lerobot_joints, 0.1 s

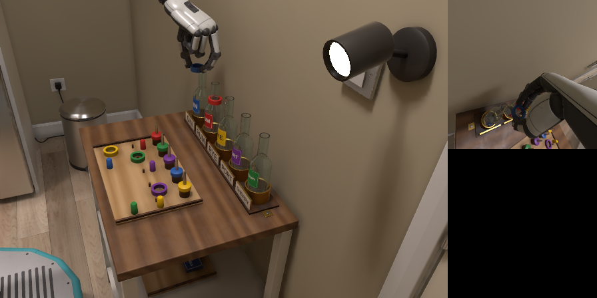R joints -17 32 74 -59 73 58, 764 100 234, -1 -2 -100, 70 -72 1, 33, tips 22 37 177, 33 91 178, 9 91 178, -14 60 79, -31 59 72. Torso joints 464. Base. Camera 364 -945 690, 36 75 -56, 91 -40 5
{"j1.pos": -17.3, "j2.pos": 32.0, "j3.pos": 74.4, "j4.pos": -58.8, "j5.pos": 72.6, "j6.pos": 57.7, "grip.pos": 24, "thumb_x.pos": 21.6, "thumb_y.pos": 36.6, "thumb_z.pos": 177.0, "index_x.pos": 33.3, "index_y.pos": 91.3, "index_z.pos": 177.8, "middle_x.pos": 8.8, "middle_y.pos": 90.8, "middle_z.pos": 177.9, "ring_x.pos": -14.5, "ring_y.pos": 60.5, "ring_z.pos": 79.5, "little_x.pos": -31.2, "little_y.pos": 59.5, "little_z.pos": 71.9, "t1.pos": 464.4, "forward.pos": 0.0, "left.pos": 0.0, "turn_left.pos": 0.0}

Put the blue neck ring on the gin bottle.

{"j1.pos": -18.4, "j2.pos": 37.5, "j3.pos": 64.8, "j4.pos": -59.0, "j5.pos": 76.7, "j6.pos": 54.3, "grip.pos": 13, "thumb_x.pos": 22.2, "thumb_y.pos": 48.8, "thumb_z.pos": 174.0, "index_x.pos": 32.5, "index_y.pos": 86.2, "index_z.pos": 176.5, "middle_x.pos": 8.7, "middle_y.pos": 84.1, "middle_z.pos": 175.3, "ring_x.pos": -14.1, "ring_y.pos": 60.4, "ring_z.pos": 79.3, "little_x.pos": -30.6, "little_y.pos": 59.4, "little_z.pos": 71.8, "t1.pos": 464.4, "forward.pos": -0.1, "left.pos": -0.1, "turn_left.pos": 0.0}
